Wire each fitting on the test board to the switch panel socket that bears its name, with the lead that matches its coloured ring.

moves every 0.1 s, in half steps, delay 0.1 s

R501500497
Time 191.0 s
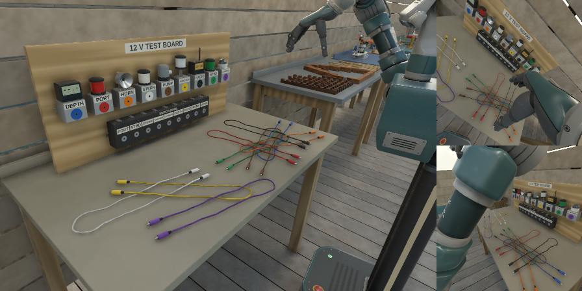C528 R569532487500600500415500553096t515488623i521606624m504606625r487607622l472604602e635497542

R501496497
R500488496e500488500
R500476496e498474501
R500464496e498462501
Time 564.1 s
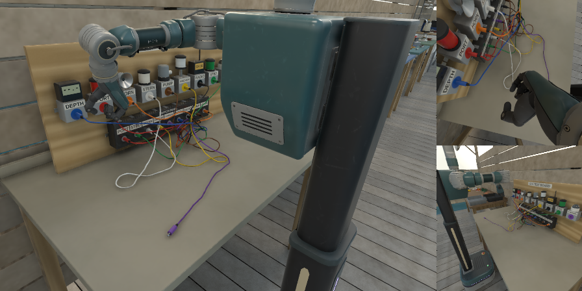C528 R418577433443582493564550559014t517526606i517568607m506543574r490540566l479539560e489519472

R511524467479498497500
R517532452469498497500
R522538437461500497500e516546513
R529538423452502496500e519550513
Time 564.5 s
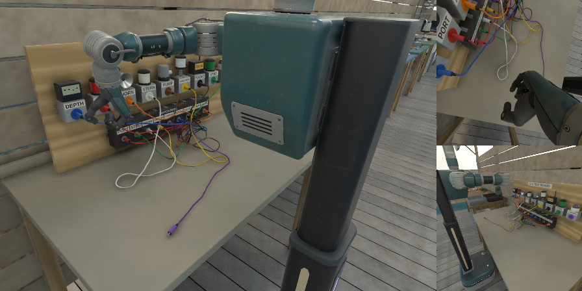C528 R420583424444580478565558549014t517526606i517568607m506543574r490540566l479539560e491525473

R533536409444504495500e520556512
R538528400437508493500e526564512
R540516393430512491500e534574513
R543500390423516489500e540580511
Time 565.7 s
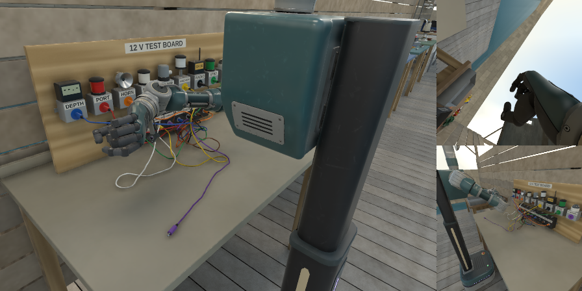C528 R440569376425509435566508425014t517526606i517568607m506543574r490540566l479539560e520571476

R484468540421552449500e579562470
R484486543427548444500e569552468
R488504544430546442500e564544467
R494522549433544442500
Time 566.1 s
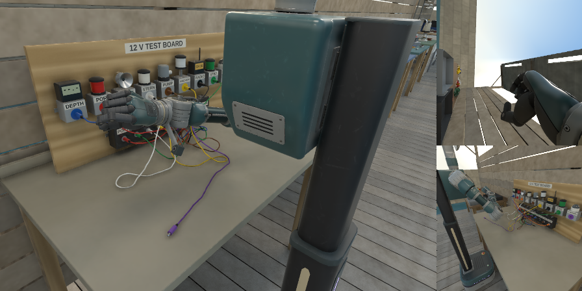C528 R436561385408512462525443422014t517526606i517568607m506543574r490540566l479539560e536583472

R503540550436544439500
R513554547437542438500
R522566542442538437500
R532576535446536439500
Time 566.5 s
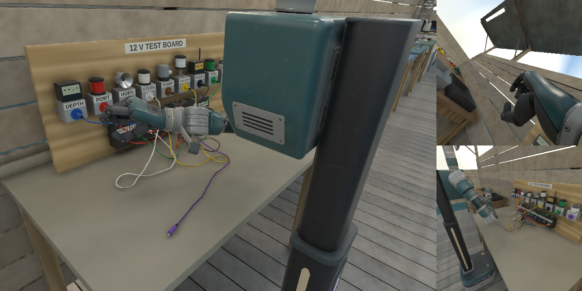C528 R437572397413545480465414463014t517526606i517568607m506543574r490540566l479539560e549590466

R543580526450534438500
R554582517454532439500
R562578511459528443500
R568574503465526446500
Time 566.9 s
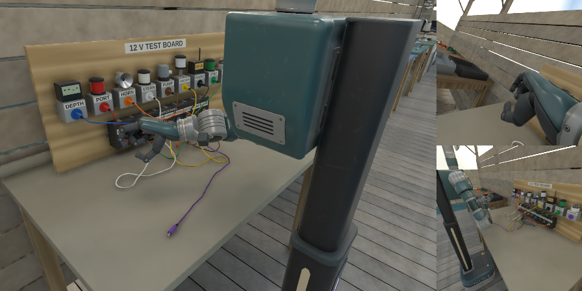C528 R448590403435572477425434505014t517526606i517568607m506543574r490540566l479539560e561594460

R568566497469524448500
R569558492473520452500
R568550490477516457500
R562542490481514461500
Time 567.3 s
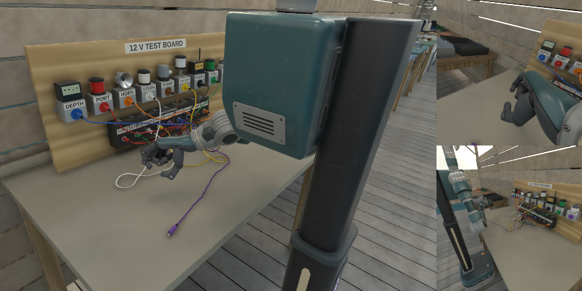C528 R463603402460586468410469529014t517526606i517568607m506543574r490540566l479539560e570596454

R555534488484512466500
R548526488488510473500
R539518491492506478500e513496500
R528512492494504484500
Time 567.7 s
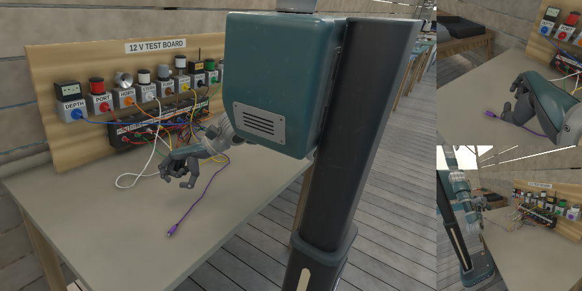C528 R476610401477589461408493539014t517526606i517568607m506543574r490540566l479539560e577596451

R515508496497502490500
hold
hold
hold
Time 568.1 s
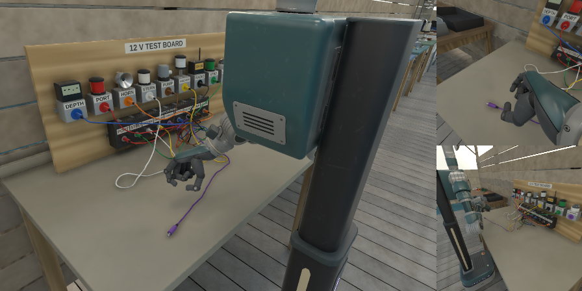C528 R479612400482589459409500540014t517526606i517568607m506543574r490540566l479539560e577595451

R500500497
R500502497
R500518497
R500538500
R500558500
R500568500
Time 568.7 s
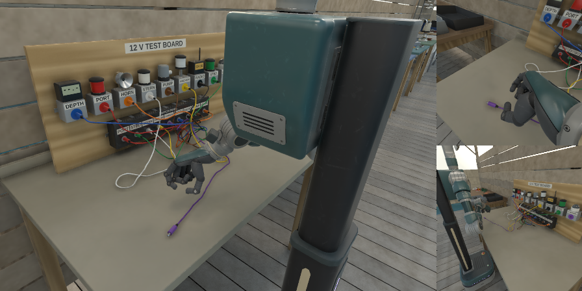C528 R479615400482590459408500540014t517526606i517568607m506543574r490540566l479539560e579595451

R499562498
R500548497500502500500e512498498
R500526497
hold
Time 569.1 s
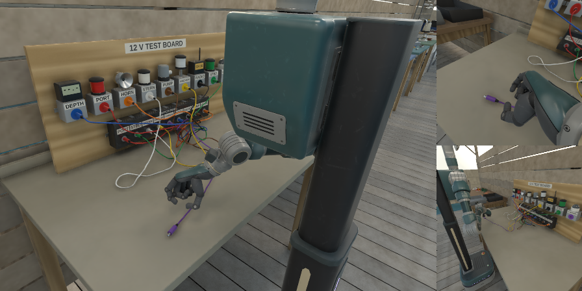C528 R479628400482589459409500541014t517526606i517568607m506543574r490540566l479539560e582594450

R499500498
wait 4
R498500501
hold
hold
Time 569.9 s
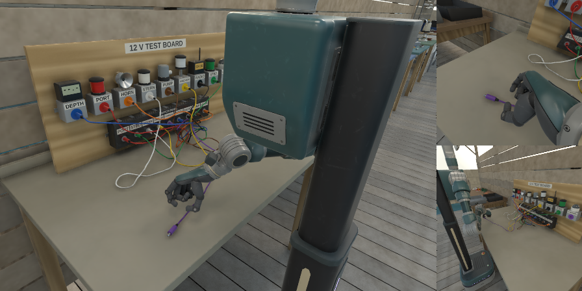C528 R479629400482589459409500541014t517526606i517568607m506543574r490540566l479539560e583594450

hold
R496506485
R490512472
R486516462500498500500
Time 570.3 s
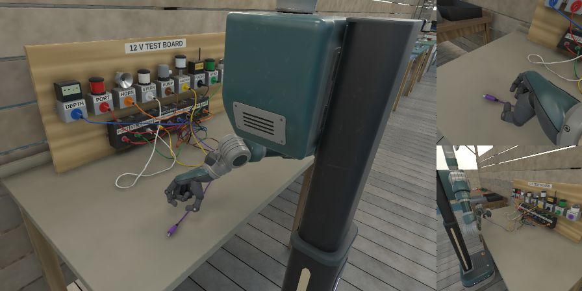C528 R478629400482589459409500541014t517526606i517568607m506543574r490540566l479539560e582594449

R485518460
R486526462
R489530468501498502500
R493532482
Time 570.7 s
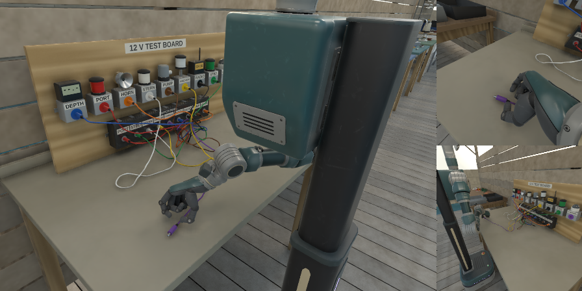C528 R475634392482589459408500540014t517526606i517568607m506543574r490540566l479539560e579598443

R496528493
R499524498
R499516498
R500510500
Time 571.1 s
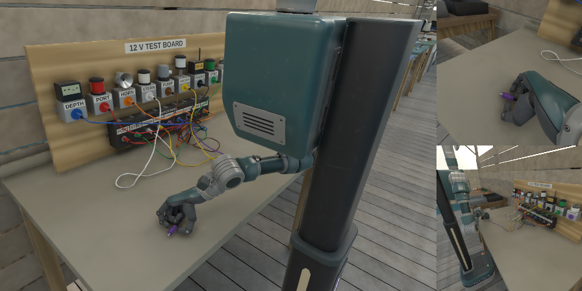C528 R475639390482589459408499539014t517526606i517568607m506543574r490540566l479539560e579599440

hold
hold
Rt500504501i500496501
hold
Ri500495501
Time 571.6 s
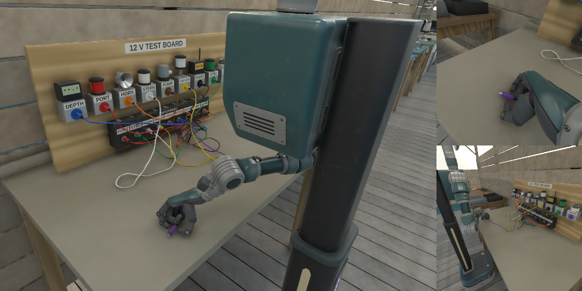C528 R475640390482589459408499539013t518527606i518567607m506543574r490540566l479539560e579599440

Ri500495500
Rt499502500i500495500
Rt499502500i500495500
Rt499503500i500495500
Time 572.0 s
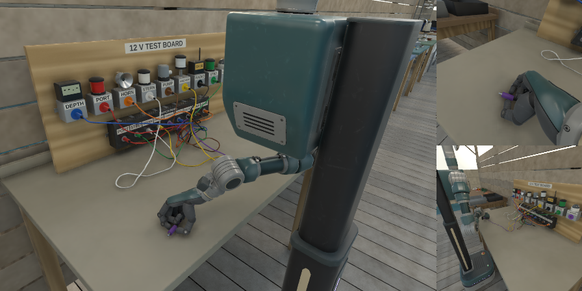C528 R474640390482589459408499539008t518530606i518562608m506543574r490540566l479539560e579599440

Rt499503501i500496501
Rt499503501i500496501
Rt499500500i500499500
Rt500504498i501495497m500500498r500500498l500500498
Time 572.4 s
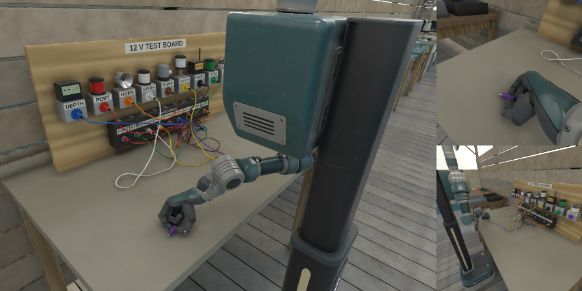C528 R474640390481589459408499539003t518533606i518558608m507543574r490540566l479539560e579599440

Rt501509496i502492495m500500497r500500497
Rt501510496i502491495m500500497l501500497
Rt500510496i502490496m500500497r500500497
Rm500500497r500500497l501501497
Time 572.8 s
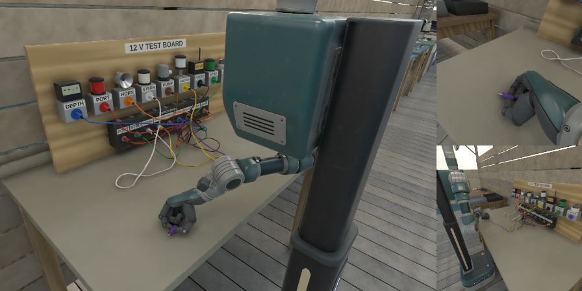C528 R475640390482589459408499539001t519534605i519556607m507543571r490540564l479539558e579599440

Ri501490495m500500497r500500497
Rm500500497r500500497l500500498
Rm500500497r500500497l500500498
hold
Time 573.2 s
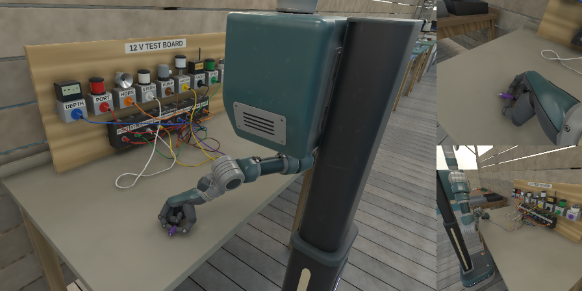C528 R475640390482589459408499539001t519534606i521557608m507543568r491540560l479540555e579599440

Rm500500497r499501498l500501498
hold
R499504498t501517491i502483489m500501499r499502499l500501499
R499498498t503526482i504475480
R500486500t504529479i505474477
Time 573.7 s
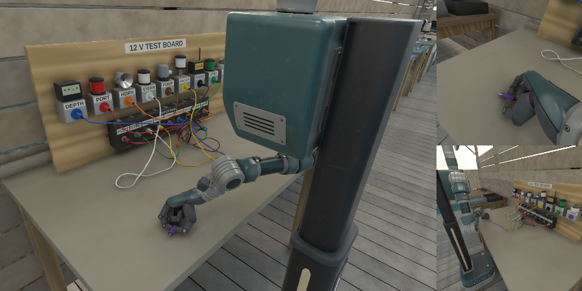C528 R475640390482589459408499539001t518535606i519556608m507544564r490542557l478541552e579599440

R500472500i506474478m500501499r500501499l500501499e496498511
R502456499t504525483i506476482m500501498r500501498
R500440497t503521487i505479485m500501497l500501498
R500434497t502517490i504483489r500501498
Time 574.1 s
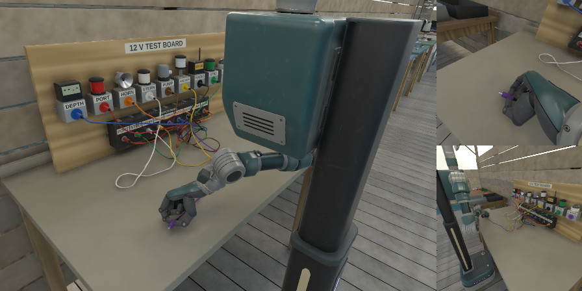C528 R475633390482590459408499539000t518536606i519556608m507545562r490543556l478542551e578599441

R500436497t501514492i503485491m500500499
R500446497t502514492m500500501r500501500
R499460498
R499476498
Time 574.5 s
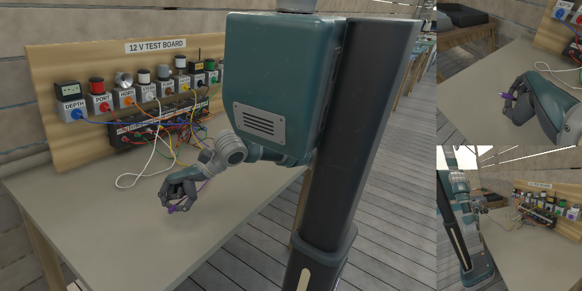C528 R475620390482589459408499540001t518535606i519556608m507546561r490544555l478542549e576600441

R499490498r500500501l500500501
Re494498508
hold
hold
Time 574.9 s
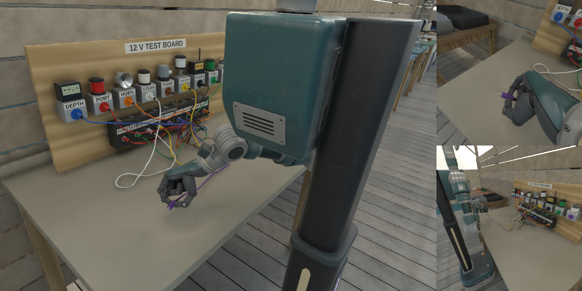C528 R475618390482589459408499539001t518535606i519556608m507546562r490544556l478542550e574600441

hold
hold
hold
R500502497
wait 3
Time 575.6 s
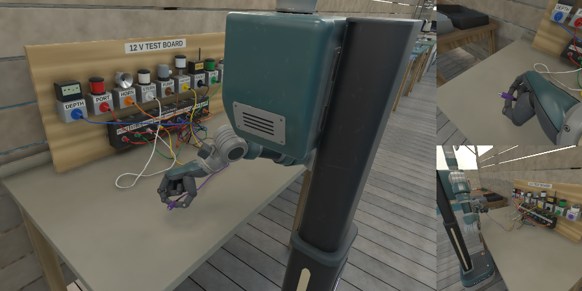C528 R475618390482590459408499539001t518535606i519556608m507546562r490544556l478542550e574600441

B500497500
B500490500
B500480500
B501469500
B501460500
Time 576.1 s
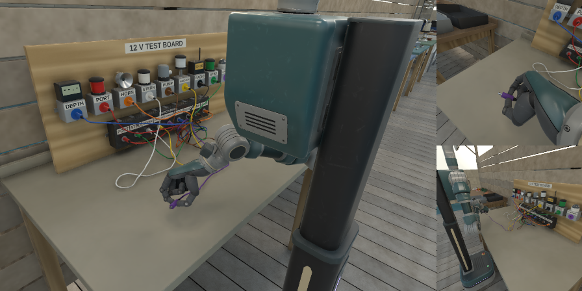C528 R477618392482590459408499539001t518535606i519556608m507546562r490544556l478542550e577600444

B501453500
B500449500
B500447500
R500500497 B500447500
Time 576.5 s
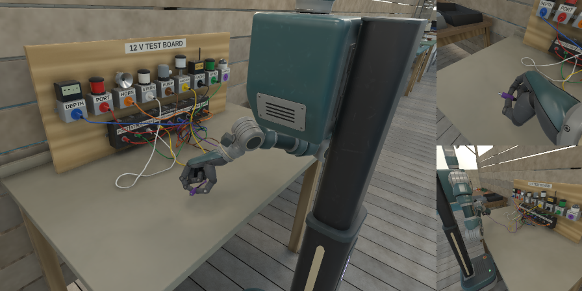C528 R489618408482590459408499539001t518535606i519556608m507546562r490544556l478542550e588600459

B501449500
B501454500
B501461500
B500469500
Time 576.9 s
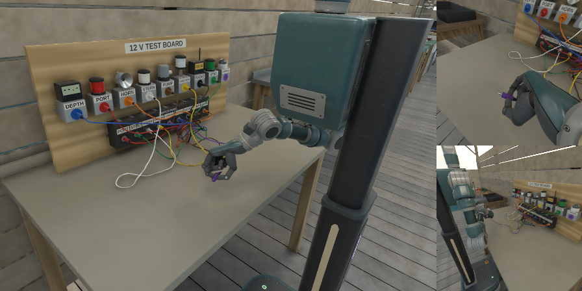C528 R503618425482589459408499539001t518535606i519556608m507546562r490544556l478542550e602600476

B500478500
B500489500
hold
hold
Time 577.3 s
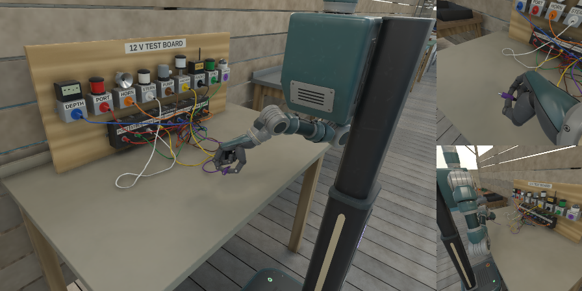C528 R509618433482589459408499539001t518535606i519556608m507546562r490544556l478542550e608600484

B500500500
hold
R504500505
R504496517499506498500
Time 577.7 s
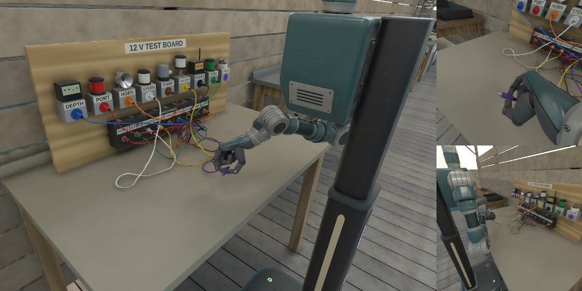C528 R508618432482590459408499539001t518535606i519556608m507546562r490544556l478542550e608600484

R507490536499514496500
R514484566499524493500
R519478591498532491500
R522476604495536491500e530478535
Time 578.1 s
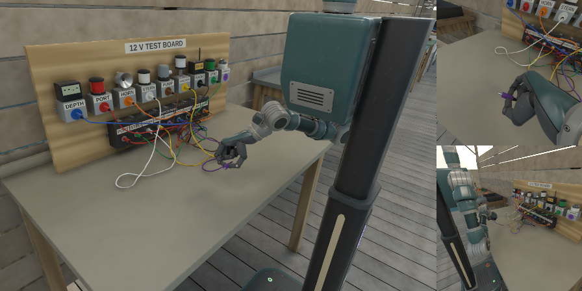C528 R510616440481590460412502548001t518535606i519556608m507546562r490544556l478542550e611598486

R522476607495536491500t503517490i503484489m500499501e528476539
R522476607495536491500t503520488i504481487e524476538
R522476604495536491500t502517490i503484489e521476534
R521476605495536491500e518474534
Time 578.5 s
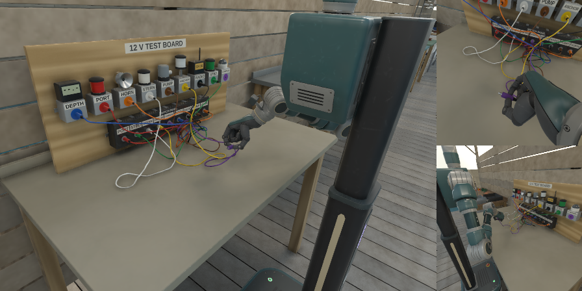C528 R514612461477590462426509567000t519535606i519556608m507545562r490544556l478542550e617594493

R519476607494536490500t503518489i504483488e515474537
R522476604494536492500t502515492i503485491e517472535
R524474603492538494500e517472533
R525474604492538494500
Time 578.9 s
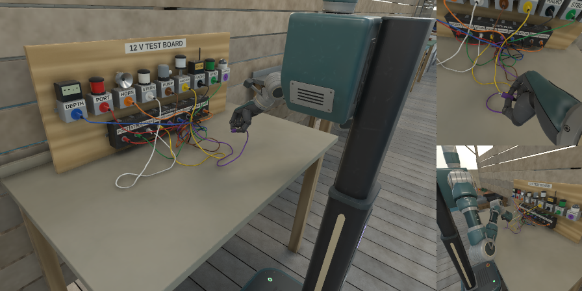C528 R519606486472589465450518585000t519535606i519556608m507545563r490544556l478542550e621588501

R524474606492536494500
R522474604490536495500
R522474604490536495500
R522474604492536496500
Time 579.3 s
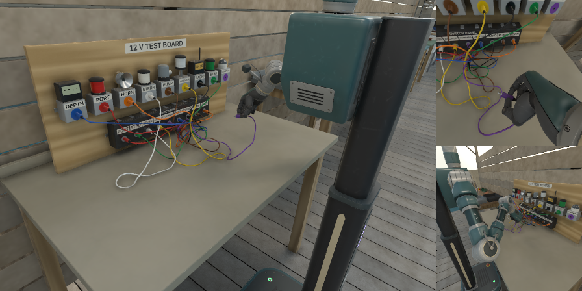C528 R523601509467588467475526593000t519535606i519556608m507545563r490544556l478542550e623583507

R522474604492536496500
R522476604490536498500e495480528
R522476604490536498500
R524474603492536499500
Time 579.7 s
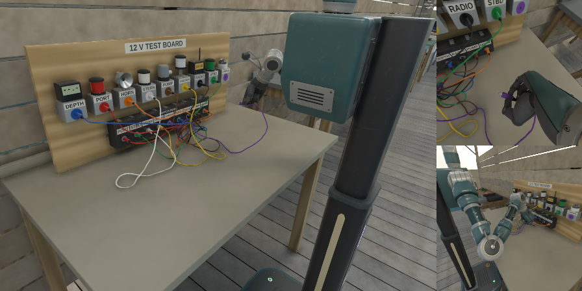C528 R527596532461587470501533594000t519535606i519556608m507545563r490544556l478542550e621579512

R524474603490536501500
R524474603490536501500
R521474603490536501500
R517476604491536502500
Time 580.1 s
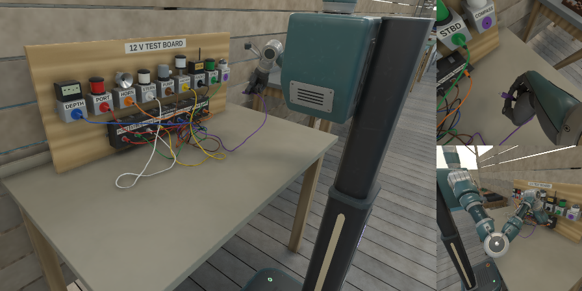C528 R531591555453585474525540588000t519535606i519556608m507545563r490544556l478542550e617576518

R510480604491536502500
R490486600491534502500t502517490i504484489
R467492594493534504500t502520488i504481487
R446500579495526504500t503522486i505479484
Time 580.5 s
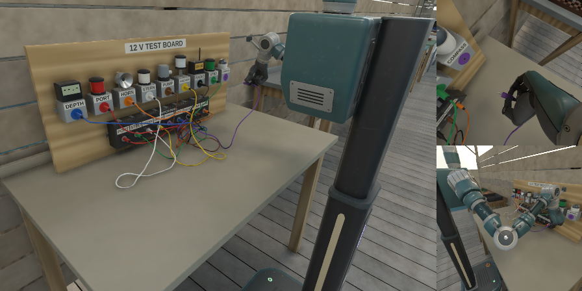C528 R532587578447582481546547575000t519535606i519556608m507545563r490544556l478542550e608572525

R438506563497516503500t503525483i506476481
R445508546t504528480i507474478
R458506530t504530477i507473475
R478502514
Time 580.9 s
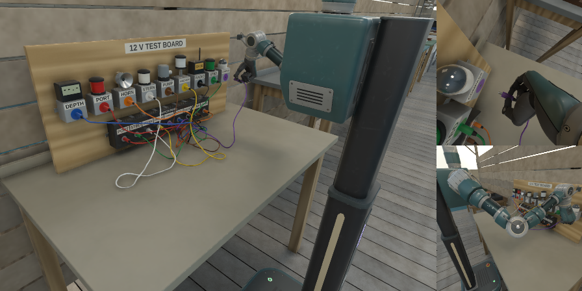C528 R521588594443581485554551567000t519535606i519556608m507545563r490544556l478542550e591568530

Rt504528479i507473477
Rt503524483i506475480m500501499r500500499
Rt502520487i505478484m500501498r500501498l500501499
Rt502517490i504482488m500501498
